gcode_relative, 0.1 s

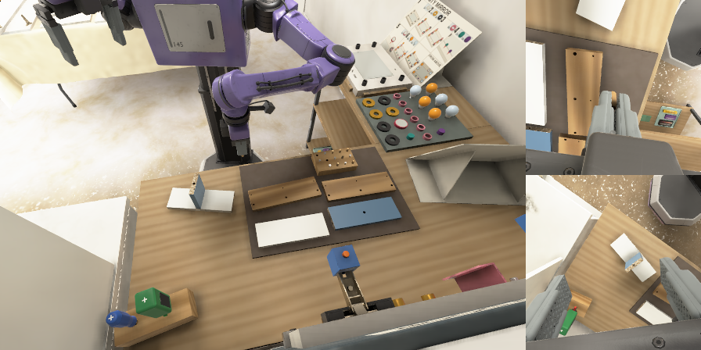R 493 -74 541, -1 -18 -98, -85 51 -8, 94. L 478 185 226, 0 1 -100, -97 -23 0, 6. Base. Camera 953 288 799, -56 -5 -83, -6 100 -2

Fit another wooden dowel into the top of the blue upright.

T2 G91 G1 X9.9 Y-24.3 Z0.0 A0.0 B0.0 C0.0 S0.0
